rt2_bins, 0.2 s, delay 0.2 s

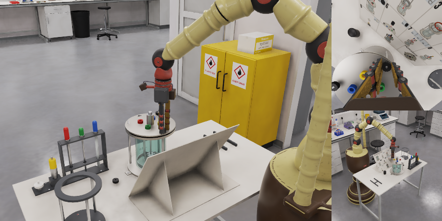R 542 283 234, -1 1 -100, -68 74 1, 24. Base. Camera -375 920 810, 74 -53 -41, -58 -82 1

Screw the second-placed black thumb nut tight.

0 128 128 128 129 129 153 179 128 128 128
